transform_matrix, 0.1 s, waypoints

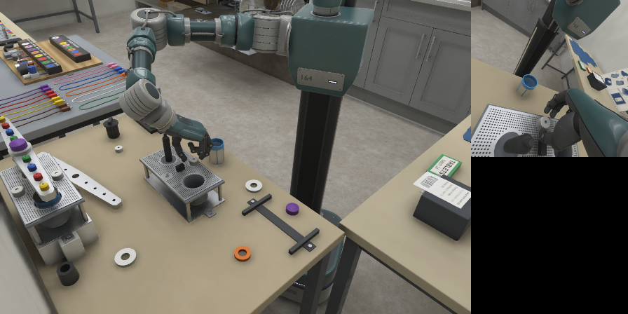R 428 -236 900, -1 1 -100, -70 71 1, 29, tips 15 25 124, 24 69 125, 6 69 125, -10 41 66, -21 40 59. Base. Camera 1062 175 1458, -73 -33 -60, -40 91 -1
matrix: -0.710 -0.704 -0.009 0.428 -0.704 0.710 0.005 -0.236 0.003 0.010 -1.000 0.900; gripper: 0.029; thumb: 0.015 0.025 0.124; index: 0.024 0.069 0.125; middle: 0.006 0.069 0.125; ring: -0.010 0.041 0.066; little: -0.021 0.040 0.059
base: 0.000 0.000 0.000

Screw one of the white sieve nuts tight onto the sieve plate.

matrix: -0.465 -0.885 -0.006 0.428 -0.885 0.465 -0.001 -0.236 0.004 0.005 -1.000 0.900; thumb: 0.016 0.025 0.124; ring: -0.010 0.041 0.065
